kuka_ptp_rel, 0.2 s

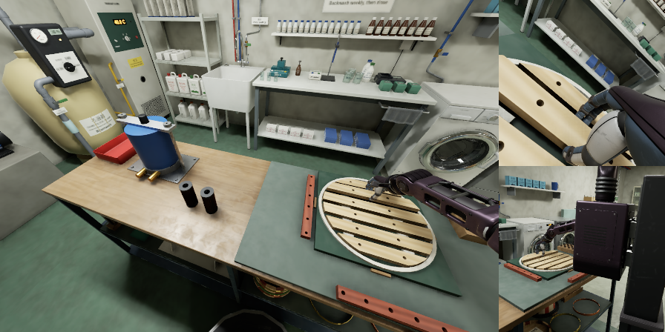R joints 78 62 -98 70 72 -36 34, 582 -424 58, 0 2 -100, 97 -23 0, 35, tips 13 15 104, 20 63 105, 6 63 105, -9 36 47, -18 35 42. Torso joints 634. Base. Head 6 43. Camera 134 5 581, 73 8 -68, 10 -99 0

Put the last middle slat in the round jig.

PTP_REL {A1 -0.76, A2 -0.37, A3 -0.01, A4 -0.60, A5 -0.13, A6 0.76, A7 0.11}
GRIP(20.4)
